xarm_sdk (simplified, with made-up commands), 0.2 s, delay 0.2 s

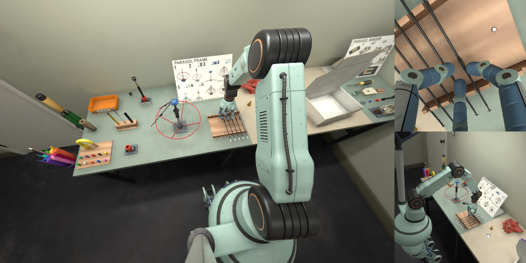R 467 -66 62, -18 0 -98, 85 50 -15, 18, tips 0 -17 147, 15 9 147, -15 8 146. Base. Camera 35 199 774, 45 -8 -89, -18 -98 0
arm.set_servo_cartesian([467.3, -65.6, 61.5, -171.1, -5.1, 119.4])
arm.set_gripper_position(110)
arm.move_thumb(0.0, -16.9, 146.5)
arm.move_index(15.4, 9.1, 146.8)
arm.move_middle(-14.7, 8.1, 146.4)
base.move(0.0, 0.0, 0.0)

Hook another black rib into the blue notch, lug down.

arm.set_servo_cartesian([460.5, -65.7, 36.0, -170.7, -4.7, 119.9])
arm.set_gripper_position(112)
arm.move_index(15.2, 9.1, 146.8)
arm.move_middle(-14.9, 8.3, 146.5)
base.move(0.1, 0.1, 0.0)
